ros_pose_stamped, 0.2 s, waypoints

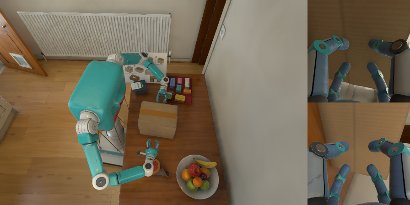R 409 -189 890, -1 96 -29, 69 21 69, 43, tips 0 -28 123, 28 0 123, 0 28 123, -29 0 123. L 411 160 884, -1 -98 -20, 71 -14 69, 44, tips 0 28 123, 28 0 123, 0 -29 123, -29 0 124. Base. Camera 482 -664 2129, -9 55 -83, 98 17 1
right_pose: {position: {x: 0.4094, y: -0.1894, z: 0.8897}, orientation: {x: -0.297, y: -0.745, z: -0.553, w: 0.226}}
right_gripper: {position: 0.0429}
right_thumb: {thumb_x: 0.0000, thumb_y: -0.0281, thumb_z: 0.1231}
right_index: {index_x: 0.0284, index_y: 0.0000, index_z: 0.1230}
right_middle: {middle_x: 0.0000, middle_y: 0.0282, middle_z: 0.1228}
right_ring: {ring_x: -0.0288, ring_y: 0.0000, ring_z: 0.1232}
left_pose: {position: {x: 0.4107, y: 0.1598, z: 0.8837}, orientation: {x: 0.714, y: 0.298, z: -0.247, w: 0.584}}
left_gripper: {position: 0.0441}
left_thumb: {thumb_x: 0.0000, thumb_y: 0.0285, thumb_z: 0.1231}
left_index: {index_x: 0.0283, index_y: 0.0000, index_z: 0.1233}
left_middle: {middle_x: 0.0000, middle_y: -0.0290, middle_z: 0.1233}
left_ring: {ring_x: -0.0290, ring_y: 0.0000, ring_z: 0.1236}
base: {forward: 0.0000, left: 0.0000, turn_left: 0.000}

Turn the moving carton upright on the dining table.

right_pose: {position: {x: 0.4109, y: -0.1526, z: 0.8783}, orientation: {x: -0.295, y: -0.720, z: -0.581, w: 0.237}}
right_gripper: {position: 0.0430}
right_thumb: {thumb_x: 0.0000, thumb_y: -0.0278, thumb_z: 0.1224}
right_index: {index_x: 0.0289, index_y: 0.0000, index_z: 0.1228}
right_middle: {middle_x: 0.0000, middle_y: 0.0285, middle_z: 0.1229}
right_ring: {ring_x: -0.0289, ring_y: 0.0000, ring_z: 0.1228}
left_pose: {position: {x: 0.4103, y: 0.1573, z: 0.8785}, orientation: {x: 0.714, y: 0.298, z: -0.247, w: 0.584}}
left_gripper: {position: 0.0439}
left_thumb: {thumb_x: 0.0000, thumb_y: 0.0284, thumb_z: 0.1231}
left_index: {index_x: 0.0286, index_y: 0.0000, index_z: 0.1234}
left_middle: {middle_x: 0.0000, middle_y: -0.0296, middle_z: 0.1239}
left_ring: {ring_x: -0.0297, ring_y: 0.0000, ring_z: 0.1232}
